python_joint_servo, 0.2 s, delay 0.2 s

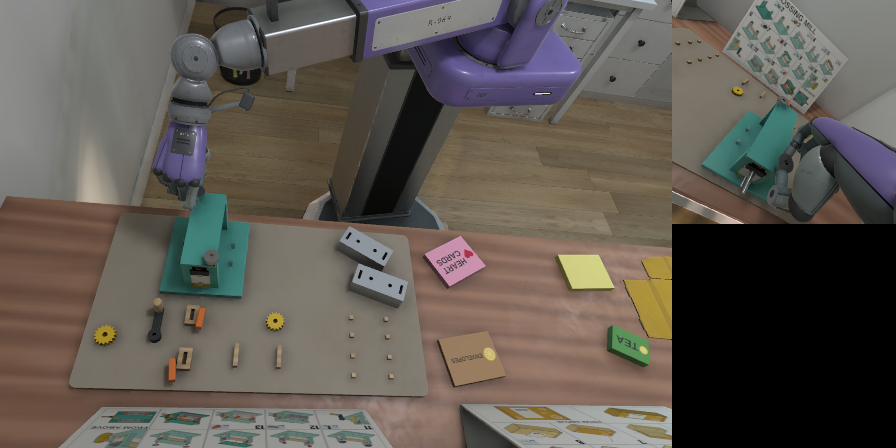R joints 79 82 134 34 -67 -71, 274 -616 114, -1 1 -100, 95 -30 -1, 3, tips 17 30 104, 18 64 105, 7 33 74, -8 29 67, -17 30 60. Torso joints 697. Base. Camera 785 -606 766, -53 28 -81, 23 96 18
arm.servo_j([1.381, 1.438, 0.134, 0.601, -1.177, -1.232])
arm.gripper.move(0.003)
arm.move_thumb(0.017, 0.030, 0.104)
arm.move_index(0.018, 0.064, 0.105)
arm.move_middle(0.007, 0.033, 0.074)
arm.move_ring(-0.008, 0.029, 0.067)
arm.move_little(-0.017, 0.030, 0.060)
torso.move(0.697)
base.move(0.000, 0.000, 0.000)

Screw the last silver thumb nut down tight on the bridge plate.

arm.servo_j([1.256, 1.422, 0.068, 0.044, -0.782, -0.069])
arm.gripper.move(0.000)
arm.move_thumb(0.017, 0.036, 0.101)
arm.move_index(0.019, 0.056, 0.101)
arm.move_middle(0.007, 0.033, 0.071)
arm.move_ring(-0.008, 0.029, 0.063)
arm.move_little(-0.017, 0.030, 0.058)
